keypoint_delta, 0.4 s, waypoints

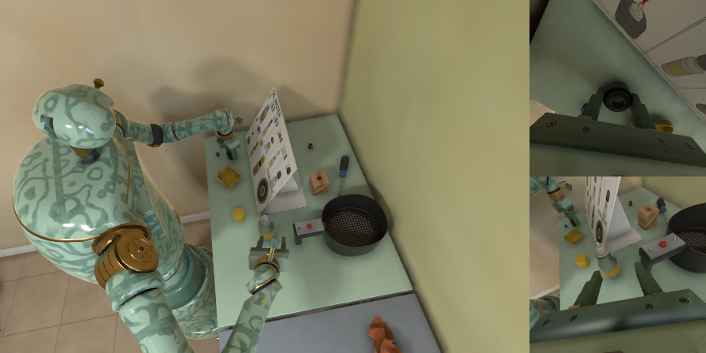R -47 912 394, 8 56 83, 100 -1 -9, 58. L -229 1048 869, 1 100 0, 62 0 -79, 45. Base. Camera 1071, -6 82 57, 100 8 0

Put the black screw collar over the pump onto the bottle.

R478571521485462523521462518 L514439465496500505504499496 B500500500
